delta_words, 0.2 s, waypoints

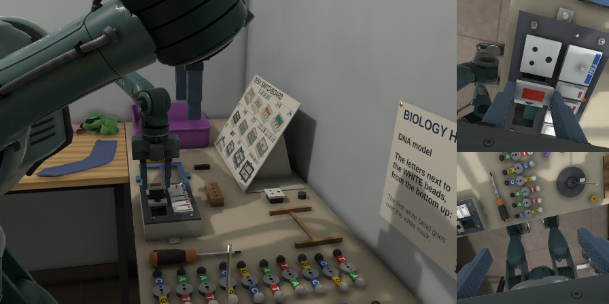R -59 173 681, 0 100 0, 24 0 -97, 110. L -163 466 1000, 0 100 -1, 97 0 23, 45. Base. Camera 562, 1 35 94, 100 -4 0

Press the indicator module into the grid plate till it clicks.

R right 0 L right 0 close 12 B500500500
